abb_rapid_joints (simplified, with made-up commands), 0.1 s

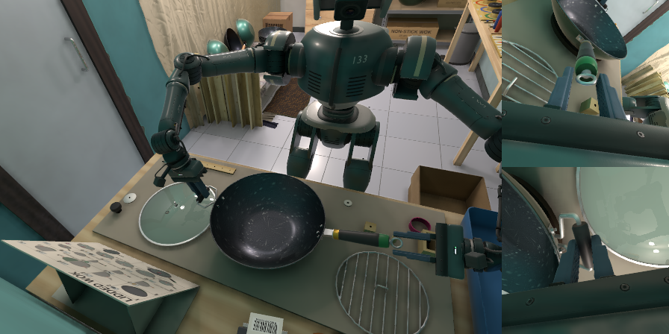R joints 102 52 -117 76 -59 68 -166, 531 -312 107, 0 33 -94, 0 -94 -33, 17. L joints 66 51 -76 58 -25 82 -72, 533 248 137, -1 -96 -28, -88 -12 45, 32. Torso joints 352. Base. Camera 954 110 748, -63 -35 -69, -39 91 -10
T_ROB_R: MoveAbsJ [101.6,52.3,-117.3,75.8,-58.7,68.4,-166.2], v10, fine, tool0;
T_ROB_R: g_MoveTo 17.4;
T_ROB_L: MoveAbsJ [65.6,50.9,-76.0,57.5,-25.2,81.8,-72.4], v10, fine, tool0;
T_ROB_L: g_MoveTo 31.7;
Set_torso [352.4];
Set_base [0.0,0.0,0.0];

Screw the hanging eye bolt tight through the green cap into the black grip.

T_ROB_R: MoveAbsJ [101.2,52.0,-117.4,75.7,-58.6,68.1,-166.3], v20, fine, tool0;
T_ROB_R: g_MoveTo 12.6;
T_ROB_L: MoveAbsJ [67.8,51.3,-80.7,57.4,-21.8,81.1,-46.7], v200, fine, tool0;
Set_base [0.0,-0.2,0.0];
